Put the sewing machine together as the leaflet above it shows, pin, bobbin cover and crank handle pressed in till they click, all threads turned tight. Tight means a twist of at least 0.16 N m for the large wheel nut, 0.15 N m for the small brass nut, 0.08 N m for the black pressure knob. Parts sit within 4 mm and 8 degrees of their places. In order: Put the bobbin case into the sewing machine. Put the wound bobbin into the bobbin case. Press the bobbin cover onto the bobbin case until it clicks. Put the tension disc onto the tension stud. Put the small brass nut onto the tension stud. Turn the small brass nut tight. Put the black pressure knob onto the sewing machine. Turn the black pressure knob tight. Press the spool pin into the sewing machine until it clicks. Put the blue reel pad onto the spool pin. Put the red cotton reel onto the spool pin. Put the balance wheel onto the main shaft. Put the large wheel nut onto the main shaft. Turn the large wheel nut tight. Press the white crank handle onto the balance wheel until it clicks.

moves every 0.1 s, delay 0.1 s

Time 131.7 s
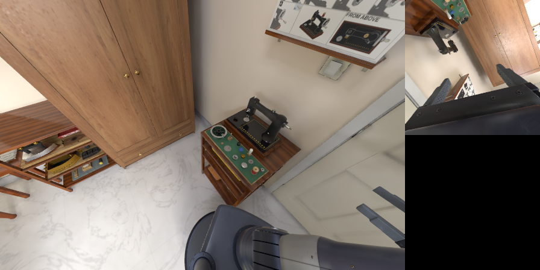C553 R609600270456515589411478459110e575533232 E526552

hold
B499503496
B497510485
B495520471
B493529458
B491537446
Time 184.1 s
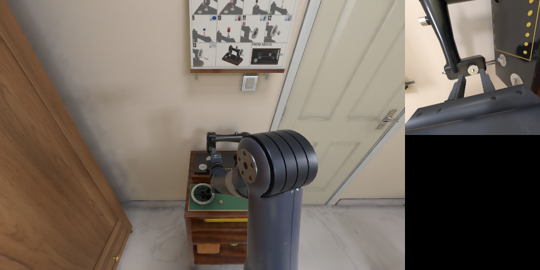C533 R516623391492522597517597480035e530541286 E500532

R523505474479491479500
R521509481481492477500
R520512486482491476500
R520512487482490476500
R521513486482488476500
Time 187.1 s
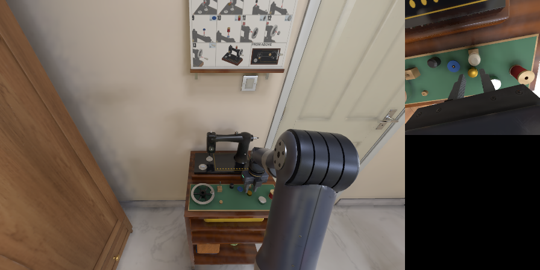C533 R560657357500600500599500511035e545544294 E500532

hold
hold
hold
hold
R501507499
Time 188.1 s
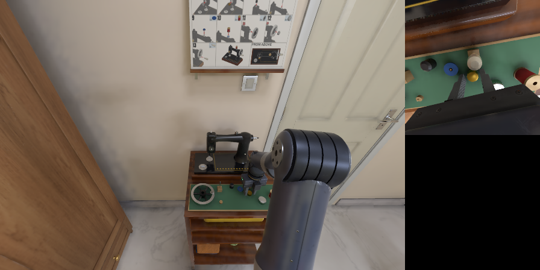C533 R560662357500600500599500511035e545546297 E500532

hold
R500500499500500500481
hold
hold
hold
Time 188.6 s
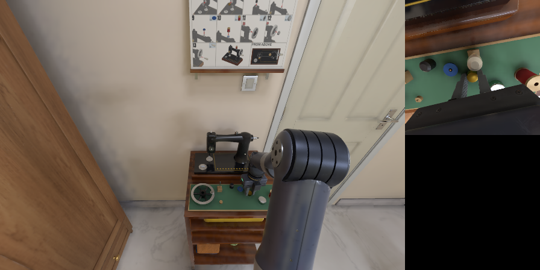C533 R560663357500600500599500511024e545546297 E500532

hold
hold
hold
hold
hold
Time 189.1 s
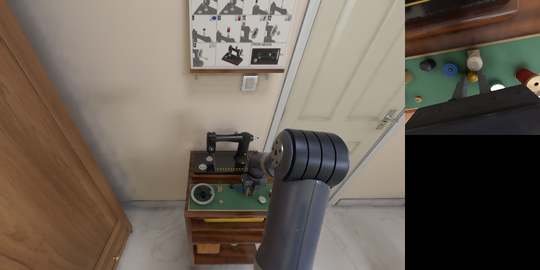C533 R560663357500600500599500511024e545546297 E500532

R499486500500499500500
R496473502501500500500
R492473505507507499500
R489480509514514499500
R484482512519518500500
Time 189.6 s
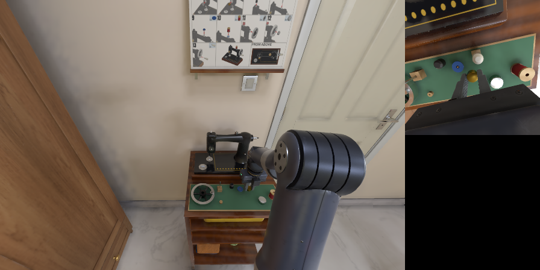C533 R557653359502599510600498501024e542541288 E500532

R479480515523520502500
R477479516524520505500
R477478515524519508500
R477478515524519511500
R477478515524518514500
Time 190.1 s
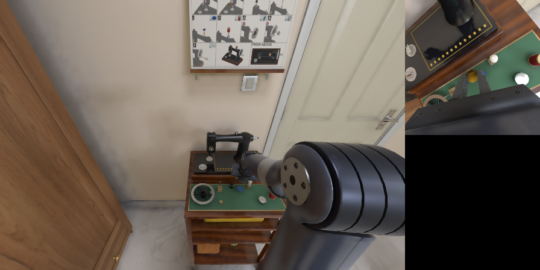C533 R545641368504586551593516466024e537537273 E500532

R478479515523516516500
R479480514522515517500
R480482513522514519500
R481484512522512521500
R483486511521511523500
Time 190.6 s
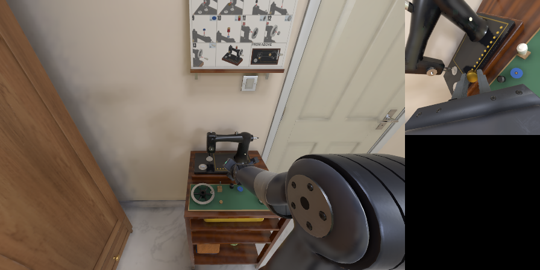C533 R534631376499558581569560459024e536536269 E500532

R482487511520509524500
R479486514520508524500
R475485517520508523500
R475489517518508522500
R478493516517507521500
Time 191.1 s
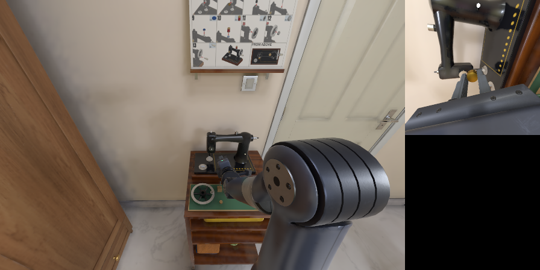C533 R522625384496523597529593479024e532539282 E500532

R482496513515505519500
R487498510512504515500
R490499508510503512500
R493500505508502509500
R497500502504501505500
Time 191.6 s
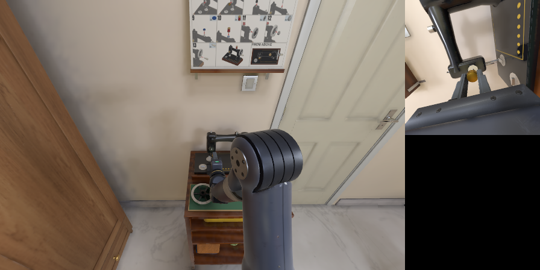C533 R514624390500501600502600499024e524546297 E500532

R500499501501500502500
hold
hold
hold
hold
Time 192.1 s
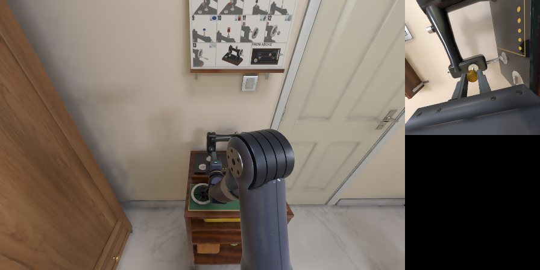C533 R514624390500500600500600500024e524546298 E500532

R501500499
hold
hold
hold
hold
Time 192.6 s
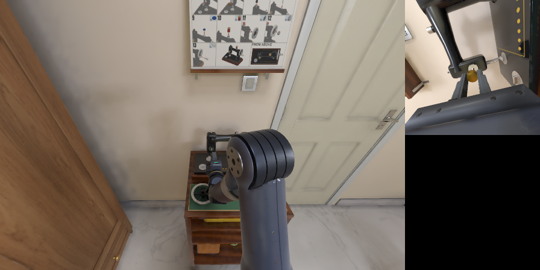C533 R514624390500500600500600500024e524546298 E500532

hold
hold
hold
hold
hold
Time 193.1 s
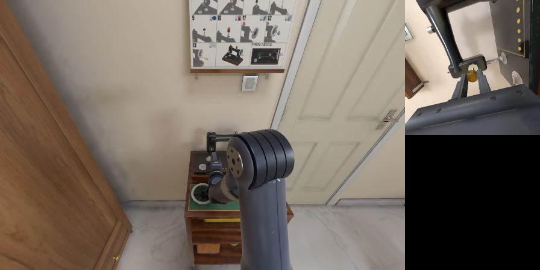C533 R514624390500500600500600500024e524546298 E500532

R501499500
R500499502
R499499504
R499500505
R499500505
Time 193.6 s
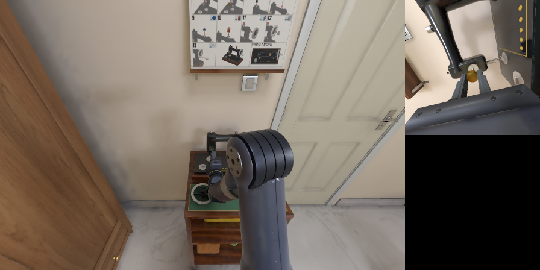C533 R514624392500500600500600500024e524547298 E500532

R499499505
R499499505
R499499505
R500499504
R500499504
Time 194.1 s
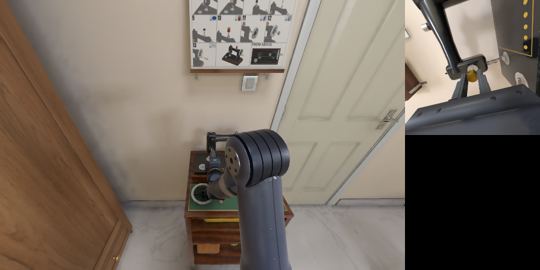C533 R513624394500500600500600500024e523548300 E500532

R499499505
R499499505
R499499504
R500499505
R500499505
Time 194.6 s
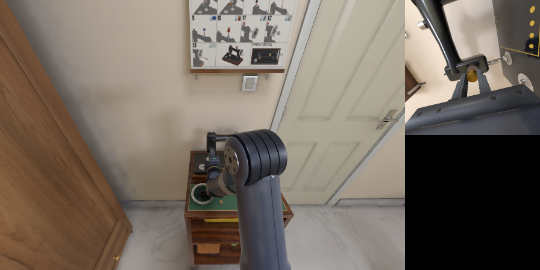C533 R513624398500500600500600500024e523548301 E500532

R500500505
R500499505
R501499505
R501499504
R501499504
